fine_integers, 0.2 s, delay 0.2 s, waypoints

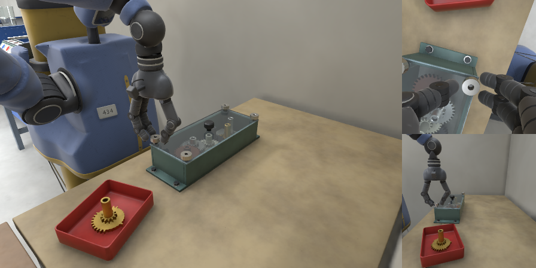R 482 -100 928, 0 -1 -100, -98 -21 0, 29, tips 0 -26 176, 15 25 178, -15 25 178. Base. Camera 1000 -501 1283, -58 65 -48, 74 67 0
48157,-10028,92830,24348,-19755,14,2915,0,-2640,17612,1517,2518,17774,-1517,2532,17781,0,0,0

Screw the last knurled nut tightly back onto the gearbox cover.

48015,-9789,92836,30105,-8780,17,2932,0,-2590,17607,1517,2449,17767,-1517,2450,17769,-67,24,0
